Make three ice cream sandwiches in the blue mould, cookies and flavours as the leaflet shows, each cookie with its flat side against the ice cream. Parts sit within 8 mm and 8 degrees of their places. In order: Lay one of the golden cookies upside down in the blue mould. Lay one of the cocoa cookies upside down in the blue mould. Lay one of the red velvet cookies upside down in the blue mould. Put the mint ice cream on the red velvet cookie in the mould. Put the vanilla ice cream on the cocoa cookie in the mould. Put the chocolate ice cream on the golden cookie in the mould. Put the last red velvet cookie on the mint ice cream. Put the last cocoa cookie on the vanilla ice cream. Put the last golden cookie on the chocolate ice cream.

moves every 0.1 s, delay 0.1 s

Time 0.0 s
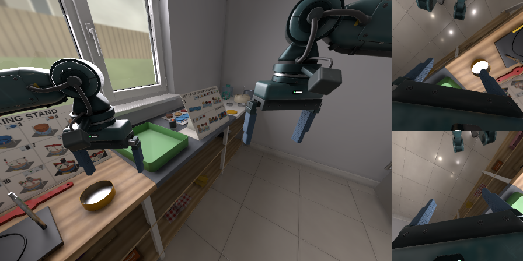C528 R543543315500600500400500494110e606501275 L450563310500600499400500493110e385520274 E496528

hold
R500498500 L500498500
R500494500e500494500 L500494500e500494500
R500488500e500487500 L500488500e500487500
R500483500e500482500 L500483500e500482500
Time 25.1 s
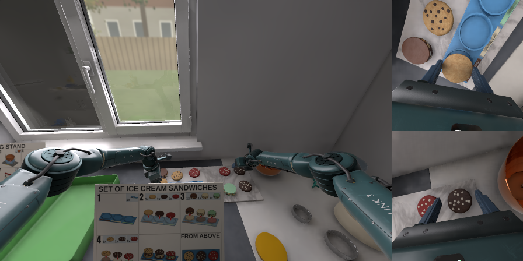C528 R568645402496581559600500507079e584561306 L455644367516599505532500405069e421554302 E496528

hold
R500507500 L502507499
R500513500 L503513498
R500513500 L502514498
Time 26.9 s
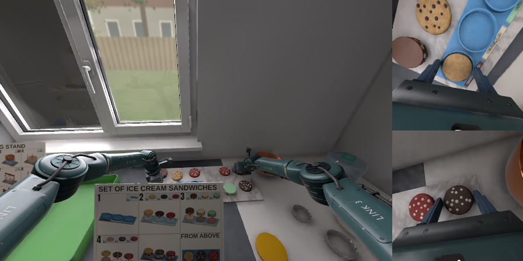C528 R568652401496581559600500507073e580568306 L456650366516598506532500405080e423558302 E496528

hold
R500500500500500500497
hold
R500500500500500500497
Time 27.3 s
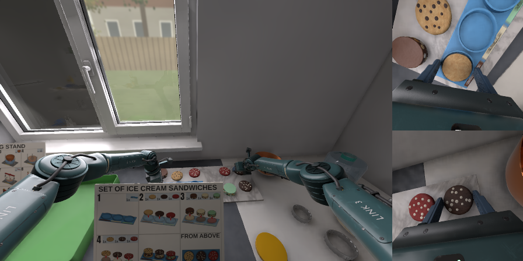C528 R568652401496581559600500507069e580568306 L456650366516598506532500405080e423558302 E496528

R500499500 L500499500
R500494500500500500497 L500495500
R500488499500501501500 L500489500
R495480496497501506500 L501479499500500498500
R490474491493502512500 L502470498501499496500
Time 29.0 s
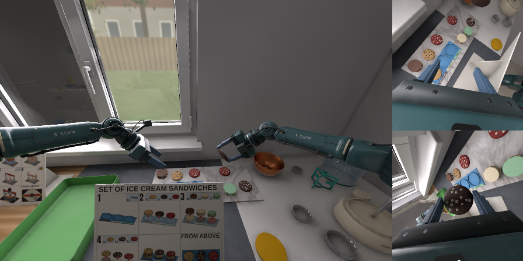C528 R529595369428566521558574468069e607547294 L466589352563576517539488409080e389533284 E496528

R464455470488503520500 L513456485502497487500
R465456471488503520500 L514456485502498487500
R465457471488503520500 L515457485502498486500
R465457471487504521500 L516457485502498485500
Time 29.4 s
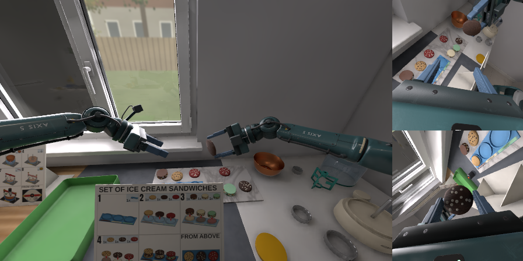C528 R511574355410542515529581449069e611546291 L473568344577559523540482410080e382530274 E496528

R465459471486504523500 L518457484502497484500
R467462473486504524500 L519458485502497483500
R472467478487504522500 L519465488502497482500
R478474483489503518500 L518474491502497483500
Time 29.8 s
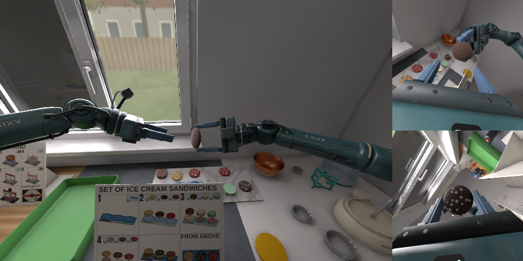C528 R498558345403516516501575433069e612549290 L480552339587540528539476411080e379531271 E496528

R484483489493502512500 L515484495502498489500
R489489493497501507500 L512492498501499495500
R494494496 L508498499
R497498498 L503501500
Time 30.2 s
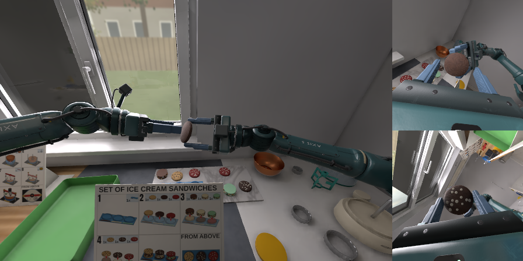C528 R491551340402501518488567427069e610554291 L486545337591527531538472412080e378533271 E496528

hold
hold
R500500500 L501500500
hold
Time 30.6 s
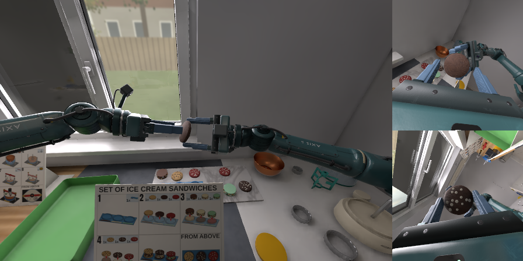C528 R491551340402501518488567427069e610554291 L486546337591527531538472412080e379533271 E496528

hold
hold
L505504501
L511508503
L513508503
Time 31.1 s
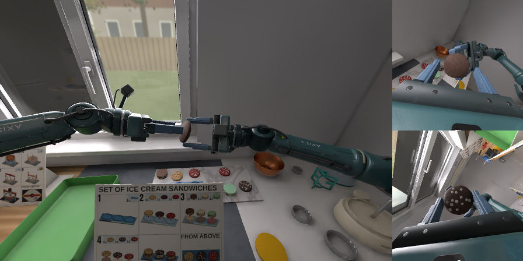C528 R491551340402501518488567427069e610554291 L487546337591527531538472412080e379533272 E496528

L511506503500500499497
L507504502
L503501501500500500497
hold
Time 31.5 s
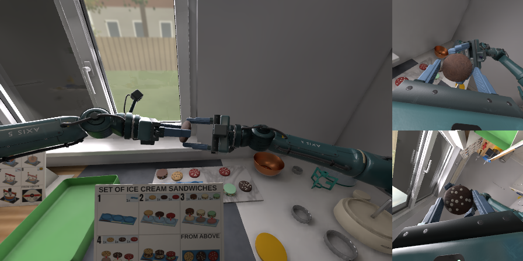C528 R491551340402501518488567427069e610554291 L492549338591526531538472412077e382534276 E496528

L500500500500500500497
hold
L500500500500500500497
L500500500
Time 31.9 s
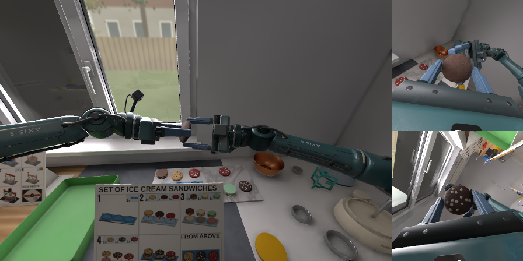C528 R491551340402501518488567427069e610554291 L492549338591527531538472412071e382533276 E496528

L500500500500500500497
R500500500500500500511
hold
hold
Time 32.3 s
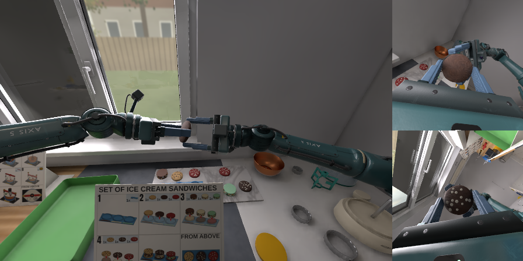C528 R491551340402501518488567427078e610554291 L492549338591527531538472412069e382533276 E496528

hold
R501500500 L499500499
R505502501 L495498498
R510506503501499499500 L489495497
R514512508505498493500 L479491495499499502500
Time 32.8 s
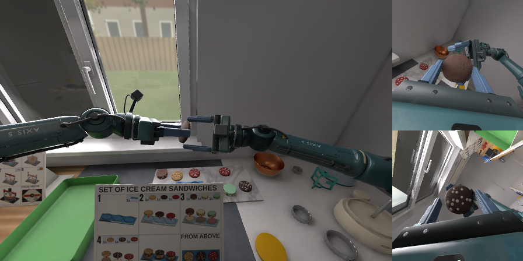C528 R492551340402501518488567427080e610554291 L491549338591527531538472412069e381534275 E496528

R515518512510496487500 L470492495498499505500
R517525517515494482500 L464504500495497513500e493480480
R521533522518493478500 L462519507491495521500
R524539527518493476500 L471534515489495524500
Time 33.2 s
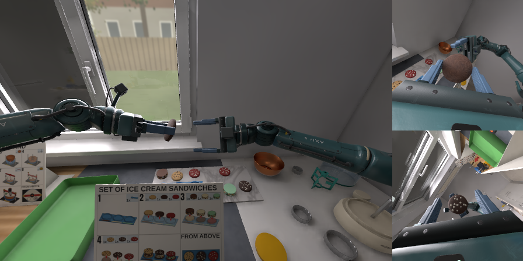C528 R499559345402517513505578438080e611551290 L479547337587537532543472414069e377529267 E496528

R525543530518494477500 L483547522490495523500
R526546532518494478500e490493510 L493554524491495520500
R526547532517494479500 L498555523493496517500
R526547531516494479500 L501555522494497516500
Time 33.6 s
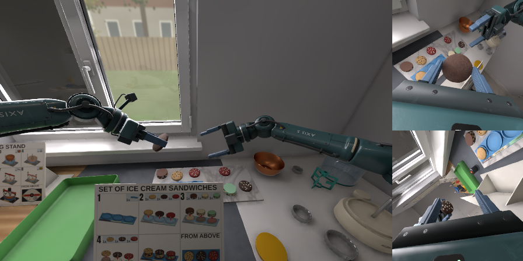C528 R510577357412546512539584463080e607547294 L470565345567568530558477422069e383521272 E496528

R526549531515495479500 L504554522494497515500e534496532
R526549532515495480500 L506554521494496514500
R525549533516495481500 L506554520494496513500
R525549532516494480500 L507554519495497513500
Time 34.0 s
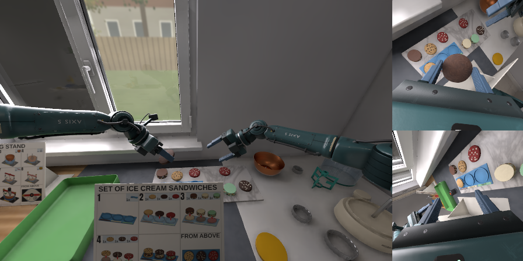C528 R521598371429568518567573487080e601549299 L471589354549584525566484426069e398520286 E496528

R525548532516494480500 L507554518495497513500
R524548531517495479500 L507554516495497513500e538529526
R523548531518495479500 L507554515495497513500e537538523
R522546529518494478500 L507555514495497512500e539540518
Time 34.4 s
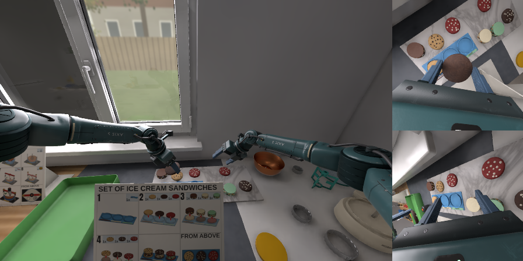C528 R533620385450581531586550510080e593554303 L474613362530594519571492430069e415529299 E496528

R521544527518494477500 L507554512495497511500e542541514
R516536522517494479500 L505548508497498508500
R511528516515495483500 L503540504498499505500e522537503
R507519511510497489500 L501528502e511529500
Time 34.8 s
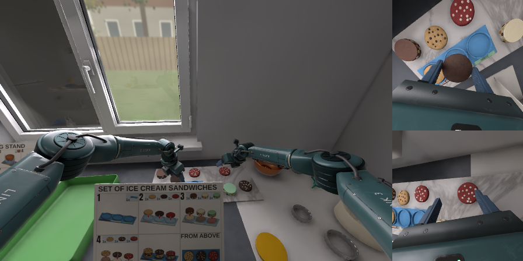C528 R542640397476583550595510530080e581561307 L477638368513598513575499433069e433551305 E496528

R504514507505499494500 L501518501
R502508504 L501509501501499500500
R501504502501500500500
L500501500
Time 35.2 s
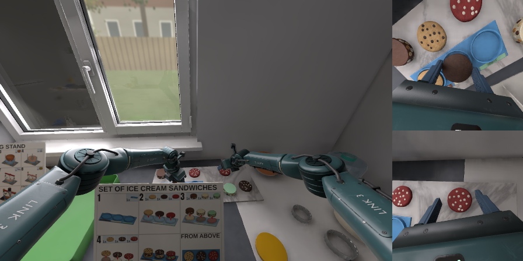C528 R544645400481581556595500532080e578564308 L477645368511598513575500434069e435556305 E496528

hold
hold
hold
R499506500 L500505500
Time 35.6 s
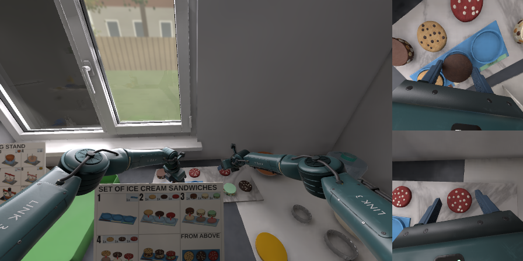C528 R544646400481581556595500532080e578564308 L477645368511598513575500434069e435556305 E496528

R499511501 L500510500
R499512500 L500511500
R500508500 L500508500500500500511
L500505500
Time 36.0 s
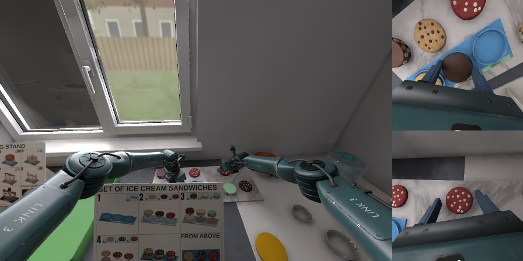C528 R544650400481581556595500532080e576567307 L477649368511598513575500434069e436558305 E496528

hold
hold
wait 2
R500504500
R500507500500500500497
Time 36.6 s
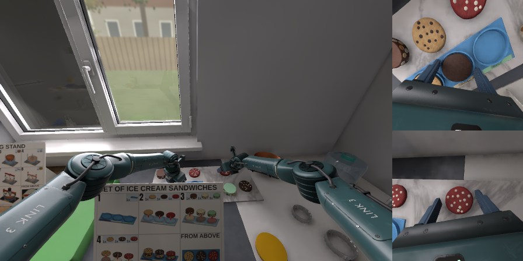C528 R544650400481581556595500532080e576568307 L477650368511598513575500434080e437560305 E496528

R500506500
R500502501500500500497
hold
R500500500500500500497
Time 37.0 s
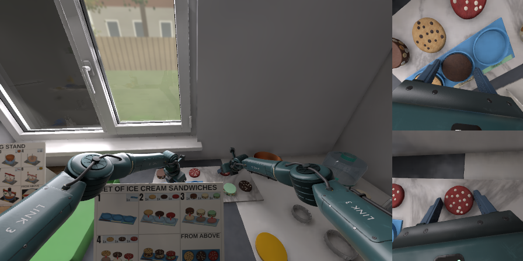C528 R544652400481581556595500532074e574570307 L477650368511598513575500434080e437559305 E496528

hold
R500500500500500500497
hold
R500500500500500500497
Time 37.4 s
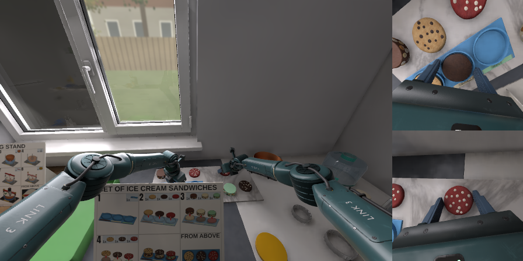C528 R544652400481581556595500532069e574570307 L477650368511598513575500434080e437559305 E496528

R500499500 L500499500
R500494500500500500497 L500494500
R501487500 L500487500
R501476500 L500476500
R500465499 L500466500
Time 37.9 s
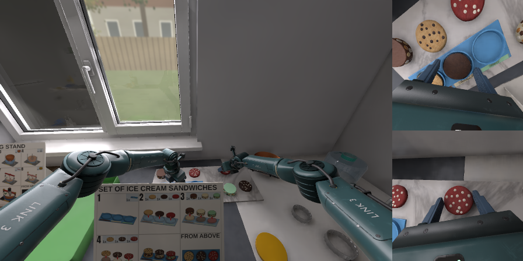C528 R544648400481581556595500532069e576568307 L477646368511598513575500434080e436557305 E496528

R499453499 L500454500
R499445499e517460500 L501445499
R499440499e515460499 L500441500
R499440499e513464496 L500441499
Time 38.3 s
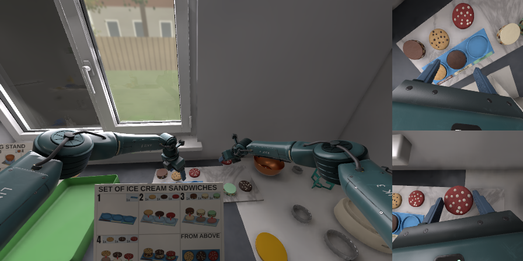C528 R544627400481581556595500532069e583553308 L477624368511598513575500434080e430544305 E496528

R499442500e509468496 L500443499
R498445500 L501445500
R498455500 L500455500
R499464501 L500464500
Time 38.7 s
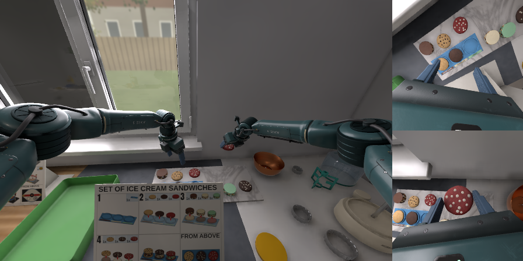C528 R543602400481581556595500532069e588538306 L477600368511598513575500434080e427529303 E496528

R499476500 L500477500
R499486500 L500486500
R500493500 L500494500
hold
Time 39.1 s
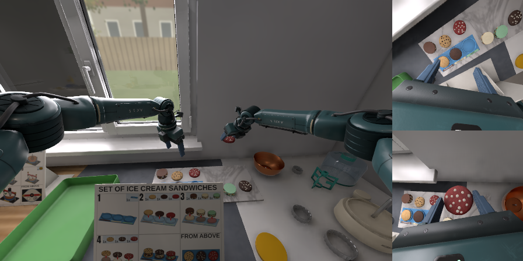C528 R543593400481581556595500532069e589533305 L477591368511598513575500434080e427524301 E496528

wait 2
L500500500
B500500499
B500498490
B501495477
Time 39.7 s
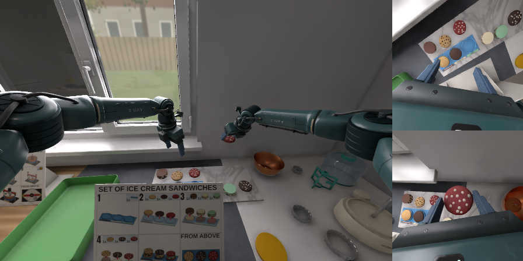C528 R543592400481581556595500532069e589533305 L477591368511599513575500434080e427524301 E496528

B501494471
B501495478
R499500500
B500500499
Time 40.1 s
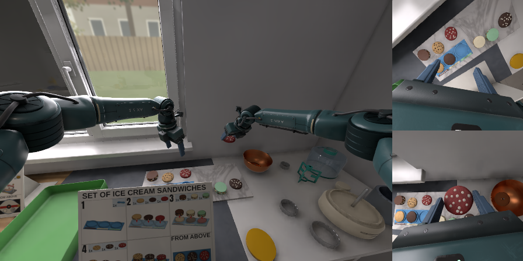C528 R543593400481581556595501532069e589533304 L477591368511599513575500434080e426524301 E496528

B500500498
B500499495
B500498494
B500498492
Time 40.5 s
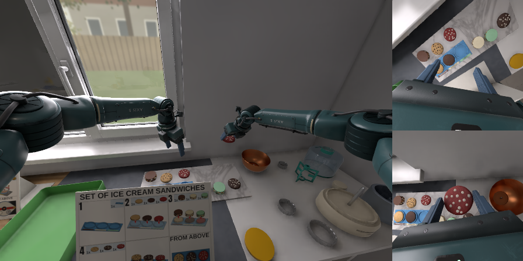C528 R543592400481581556595500532069e589533305 L477591368511599513575500434080e427524301 E496528

B500498490
B501498489
B501498488
B500497487
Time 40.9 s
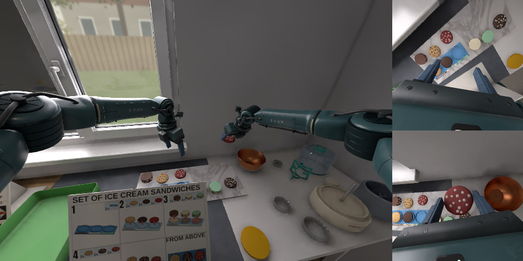C528 R543592400481581556595500532069e589533305 L477591368511599513575500434080e427524301 E496528

B500497486
B501497485
B501496484
B500496483
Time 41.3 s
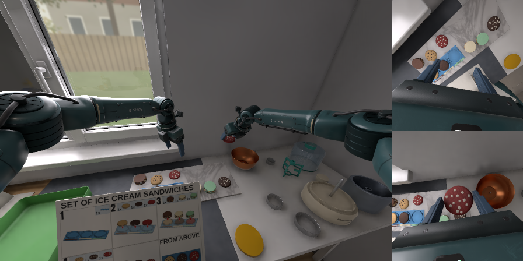C528 R543592400481581556595500532069e590533304 L477591368511599513575500434080e428524302 E496528

B500496483
B501497483
B501497483
B501496483
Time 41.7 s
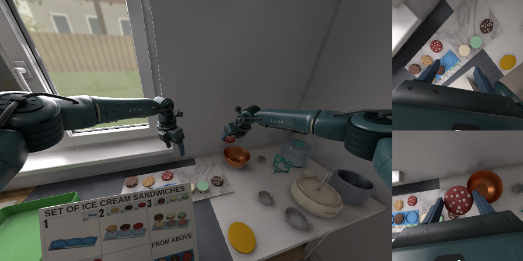C528 R543592400481581556595500532069e589533305 L477590368511599513575500434080e427524301 E496528

B500496483
B500496483
B501497484
B501497485
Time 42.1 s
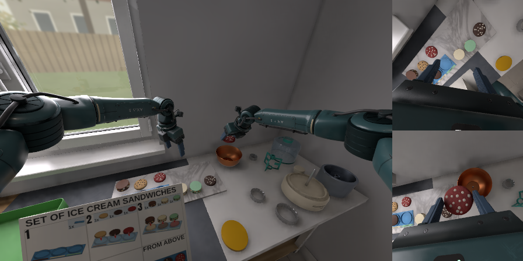C528 R543592400481581556595500532069e589533305 L477591368511599513575500434080e427524301 E496528

B500497486
B500497487
B501497488
B501497489
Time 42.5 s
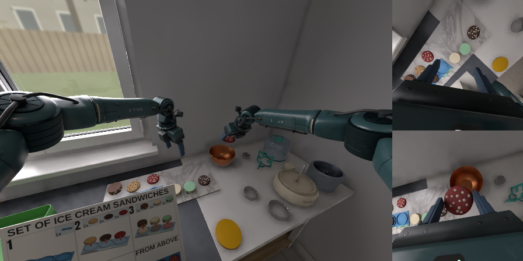C528 R543592400481581556595500532069e589533305 L477591368511599513575500434080e427524301 E496528

B500498490
B500499491
B500499493
B500499495
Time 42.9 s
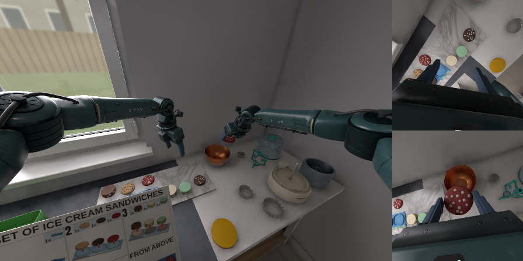C528 R543592400481581556595500532069e589533305 L477591368511599513575500434080e427524301 E496528

B500499497
hold
hold
B500500499
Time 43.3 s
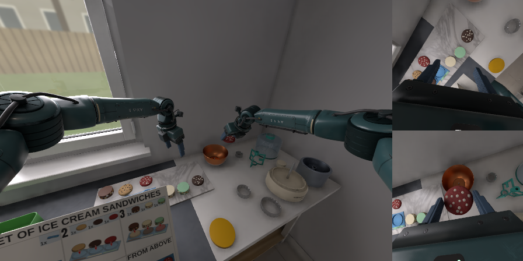C528 R543592400481581556595500532069e589533305 L477591368511599513575500434080e427524301 E496528

hold
B500499498
B500499497
B500499497
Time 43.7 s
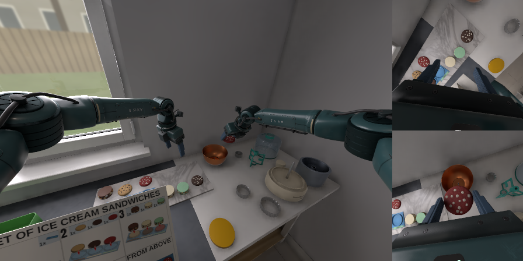C528 R543592400481581556595500532069e589533305 L477591368511599513575500434080e427524301 E496528

B501500497
B501499496
B500499495
B500499495
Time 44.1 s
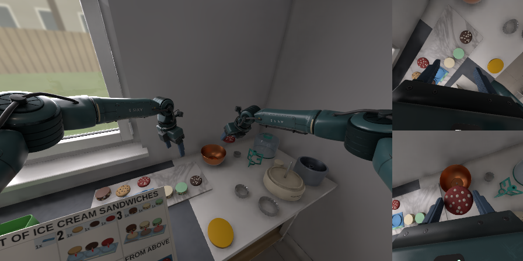C528 R543593400481581556595500532069e589533304 L477591368511599513575500434080e427524301 E496528

B500499495
B500499494
B500499493
B500498493
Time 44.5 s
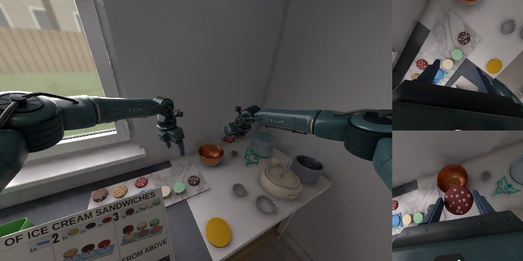C528 R543592400481581556595500532069e589533305 L477591368511599513575500434080e427524301 E496528

B500498493
B501498493
B501498492
B500498492
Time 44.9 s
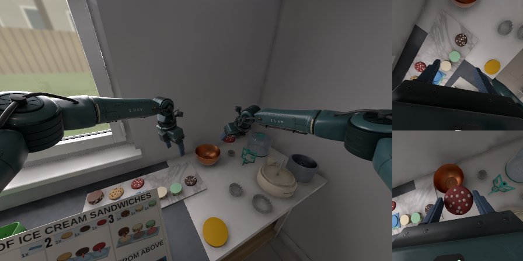C528 R543592400481581556595500532069e589533305 L477591368511599513575500434080e426524301 E496528

B500499492
B500499491
B500498491
B500498491
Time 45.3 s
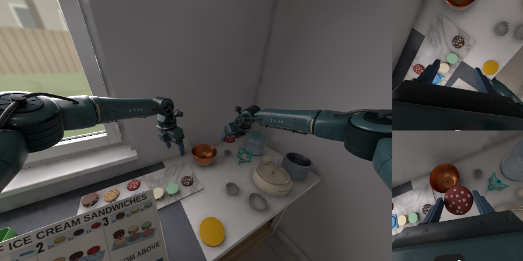C528 R543592400481581556595500532069e589533305 L477591368511599513575500434080e427524301 E496528

B501498491
B501498491
B500498492
B500498492
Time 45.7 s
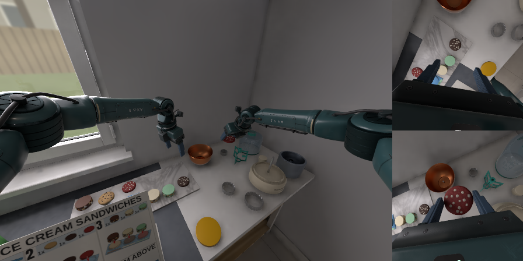C528 R543592400481581556595500532069e589533305 L477591368511599513575500434080e426524301 E496528

B500498491
B500498491
B500498492
B501498492
